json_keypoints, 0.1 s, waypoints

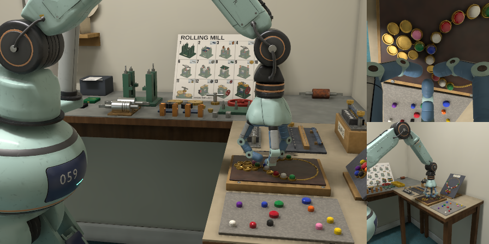R 495 111 39, 0 0 -100, 100 -5 0, 18, tips 0 -17 132, 15 8 132, -15 8 132. Camera 682 -789 367, -38 89 -25, 92 39 -1
{"arm": {"points": [495.5, 111.4, 158.6, 476.5, 112.5, 38.6, 514.4, 110.4, 38.6], "thumb": [0.0, -17.0, 131.9], "index": [14.9, 8.2, 132.3], "middle": [-14.7, 8.2, 132.2]}}

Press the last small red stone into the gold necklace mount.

{"arm": {"points": [502.5, 53.8, 161.2, 483.3, 54.8, 41.3, 521.3, 52.8, 41.2], "index": [15.2, 8.2, 132.4], "middle": [-15.1, 8.6, 132.1]}}
